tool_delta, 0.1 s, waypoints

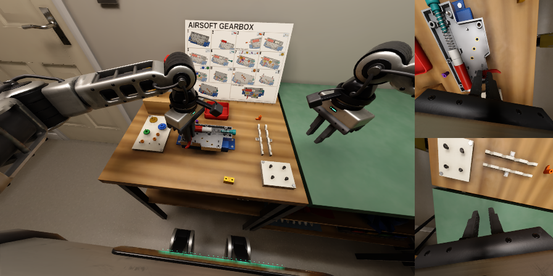R 318 337 274, 0 100 0, -32 0 95, 22. L -57 366 298, 0 100 0, -55 0 -83, 10. Base. Head 6 52. Camera 439, 0 79 62, 100 0 0

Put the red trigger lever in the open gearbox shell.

R500500500500501500500 L500500509500500500498 B500500500 E497500
